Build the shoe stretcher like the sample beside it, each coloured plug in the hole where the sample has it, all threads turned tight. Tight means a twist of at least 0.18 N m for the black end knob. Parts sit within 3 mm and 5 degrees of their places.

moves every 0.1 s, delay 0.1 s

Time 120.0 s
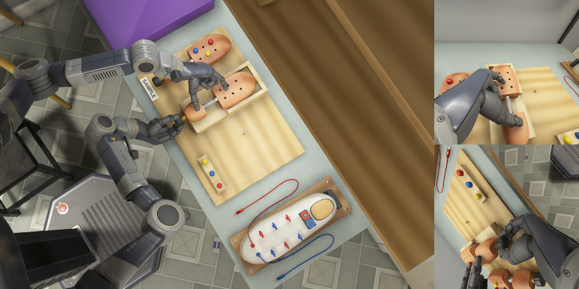C580 R475817321584516551502595468025t514527624i525566626m506566625r490540560l479539554e472775246 L500808338534574442420491441061t519506624i515402625m506456574r490460566l479461560e385781341

R501501500537507523500t503511498r500501498l500501498
R500501500535507522500e504522454
R500501500532506520500
R500501500530505518500i498492498r500501498l500501499 Li499503501
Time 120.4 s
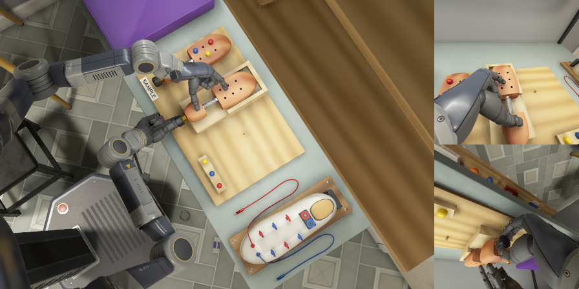C580 R475817321585515551469592525024t514527624i525567626m506566625r490541558l479540552e477785226 L500808338534574443420492441061t519506624i515403625m506456574r490460566l479461560e385782341

R500501500528505517500
R500501500526504516500
R500501501523504514500t503510498m501496499r499502499l500501500
R500501501520504513500
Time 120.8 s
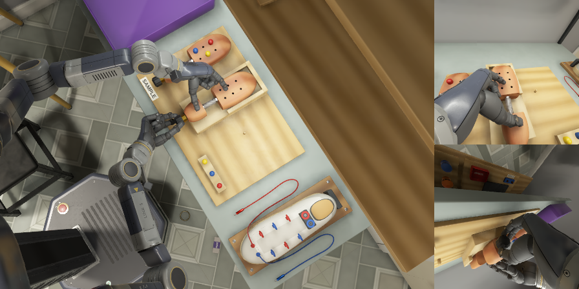C580 R476817320585515551451561562024t515527624i524567626m506565625r490542556l478541551e470794208 L500808338534574443420492441061t519506624i515403626m506456574r490460566l479461560e385782341

R500501501515502509500
R500501501509501505500
Li499502500
R500501500501500501500
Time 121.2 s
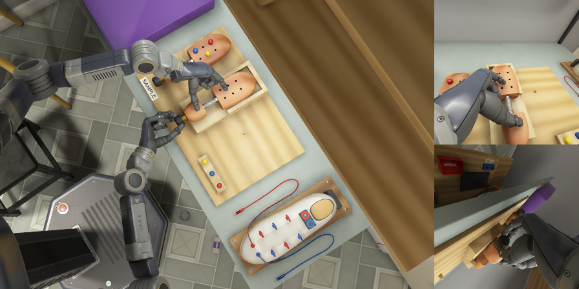C580 R475817321585515551447538576024t516527624i524567626m507565625r490543556l478542551e460800201 L500808338534574443420492441061t519506624i515403626m506456574r490460566l479461560e385781341

Lt474478498
R500501501
hold
hold
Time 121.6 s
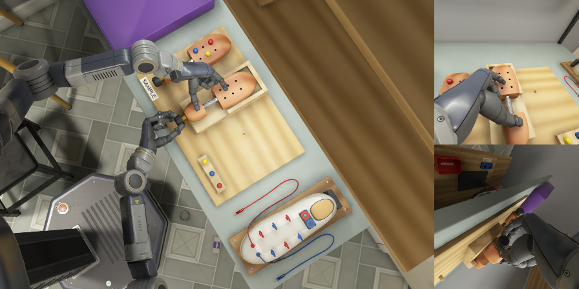C580 R475817321585515551447537576024t516526624i524566626m507565625r490543556l478542551e459800200 L500808338534574443420492441061t519506624i515403625m506456574r490460566l479461560e385781341

hold
R500501500496499498500t501506499i499496499m500499500
R500501500492498496500t500501500i500499500m500499500
R500501501486497492500t500499500i500501500m500501500
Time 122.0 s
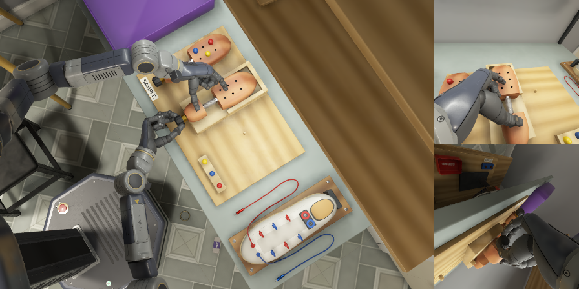C580 R475817321585515551447539575025t516526625i524567626m507565625r490543556l478542551e460799201 L500808338534574443420492441061t519505624i515403625m506456574r490460566l479461560e385781341

R500501500480497489500t500498500i500502500m500503500
R501501500476496486500t500497500i500504500m500505500
R501501501473495485500t500495500i500506500m500506500r500499502l500499501
R501501501471495484500t499497499i500504499r500498504l501498503
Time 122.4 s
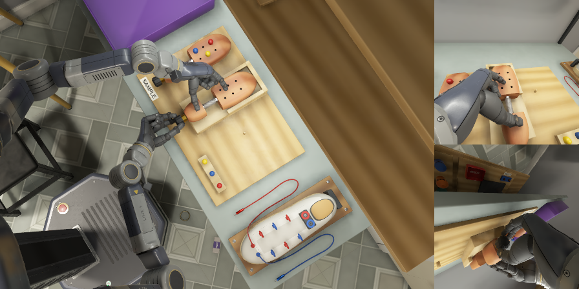C580 R475817320584515551453566558030t516523625i524569626m506568625r490543556l478542551e472793210 L500808338534574443420492441061t519505624i515403625m506456574r490460566l479461560e385781341

R501501501469495482500r501497505l501498506
R501501500467494480500t499500500m500501500r500499506l500499504
R502501500465494479500l500500502
R502501500463494478500r500501503l500500502
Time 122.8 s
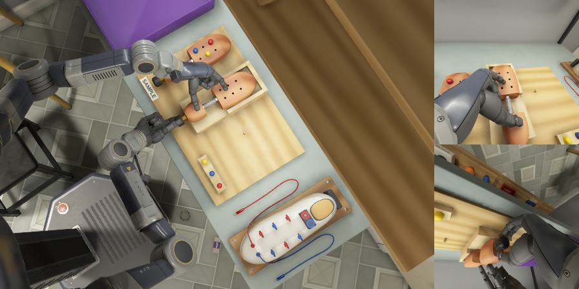C580 R475817321584515552473595516037t515520624i524573625m506572625r490540561l478540556e477783229 L500808338534574443420492441061t519505624i515403625m506456574r490460566l479461560e385781341

R501501501462493478500r500500502
R501501500462493478500r500500502
R501501500463494478500l501500501 Li498503500
R501501500465494479500r500499501l501500501
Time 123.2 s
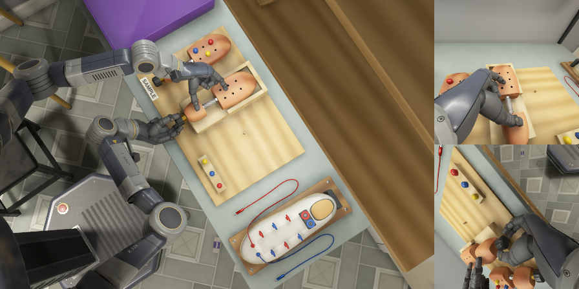C580 R475817321584515552508591459038t515520625i524573625m506573625r490541565l478540558e471773248 L500808338534574443420491441061t519505624i515403625m506456574r490460566l479461560e385781341

R501501500466494480500
R502501500467494481500l500499501
R501501500468494482500
R501501500471495483500
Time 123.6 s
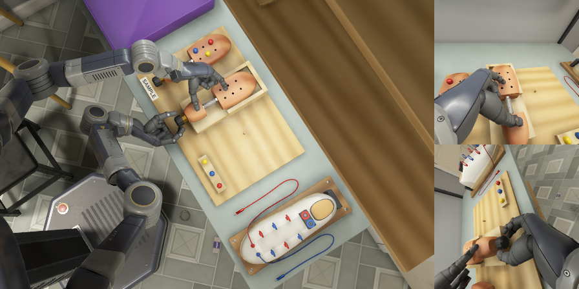C580 R475817321584515551538551423038t515520625i524573625m506573625r490540566l479539559e458769259 L500808338534574443420492441061t519505624i515403625m506456574r490460566l479461560e385781341

R501501500474495485500
R502501499481497489500
R502501500489498493500
R501500500495499497500 Li499503500
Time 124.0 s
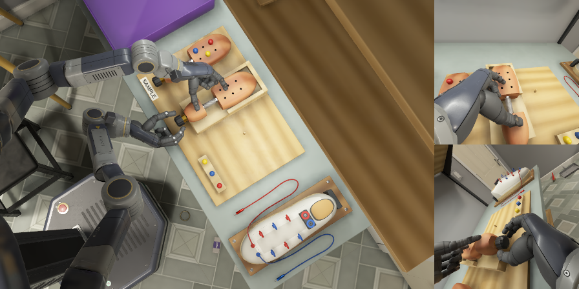C580 R475817320585516551550509414038t515520625i524573625m506573625r490540566l478539559e446771262 L500808338534574443420492441061t519505624i515402625m506456574r490460566l479461560e385781341

hold
hold
Li499503501
hold
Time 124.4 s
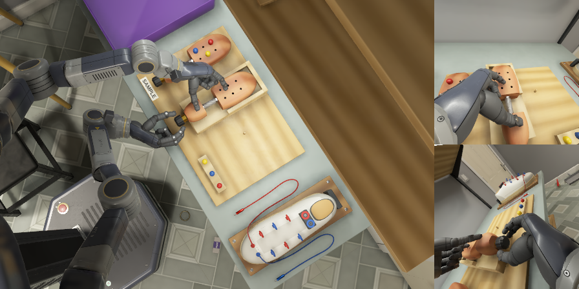C580 R475817320585516551551503414038t515520625i524573625m506573625r490540566l478539559e445771262 L500808338534574443420491441061t519505624i515403625m506456574r490460566l479461560e385781341

Rt500503500i500498500m500498500
R501501501503500502500t500512500i500490500m500489500
R502501501508501505500t500513500i500489500m500488500
R502501501516503510500t500508500i500489500m500493500
